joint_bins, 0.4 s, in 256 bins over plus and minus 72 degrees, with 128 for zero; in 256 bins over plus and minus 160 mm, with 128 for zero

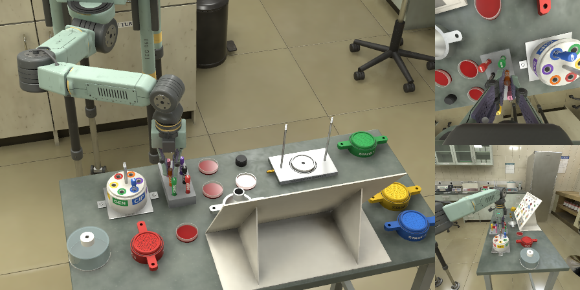R joints 18 106 -84 92 -74 95 -109, 685 265 90, 0 0 -100, 8 -100 0, 12. Torso joints 577. Camera 1940 405 1317, -74 -1 -67, -4 100 2

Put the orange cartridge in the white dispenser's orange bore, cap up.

128 130 130 126 130 131 128 20 128
